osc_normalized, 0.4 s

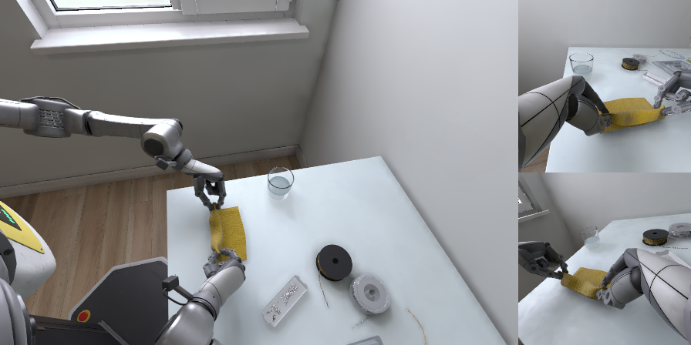R 308 -245 788, 40 60 -69, 82 -57 -3, 0, tips 17 41 133, 18 59 134, 7 49 68, -11 47 60. L 411 -147 789, -44 -44 -79, -73 68 3, 0, tips 18 -44 132, 17 -62 134, 7 -48 68, -11 -47 60. Camera 184 -406 1424, 52 27 -81, 53 -85 5

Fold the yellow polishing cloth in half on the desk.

[0.046, -0.058, -0.059, 0.000, 0.000, 0.000, 1.00, 0.000, 0.008, -0.004, 0.000, -0.008, -0.003, 0.000, 0.000, 0.000, 0.000, 0.000, 0.000, 0.047, -0.052, -0.065, 0.000, 0.000, 0.000, 1.00, 0.006, -0.071, -0.042, 0.016, 0.071, -0.042, 0.000, -0.006, 0.000, 0.000, 0.000, 0.000]
